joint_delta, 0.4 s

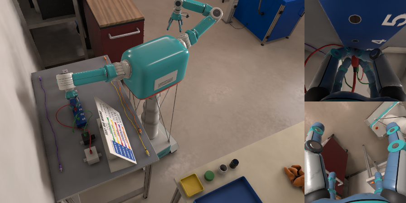R joints 69 108 -42 129 121 -98 -45, 283 -392 318, 0 0 -100, 0 100 0, 126, tips 0 -73 123, 72 0 123, 0 72 123, -72 0 123. L joints 28 102 -66 110 -87 91 -38, 144 578 61, -66 14 -74, 39 -78 -50, 12, tips 0 7 121, 10 0 123, 0 -19 122, -19 0 122. Torso joints 489. Base. Camera -940 756 1419, 48 -39 -78, -57 -82 6

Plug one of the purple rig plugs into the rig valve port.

R500501500501500501500500i500500500 L542519535500541568487530t500518502i515500500m500489500r490500501
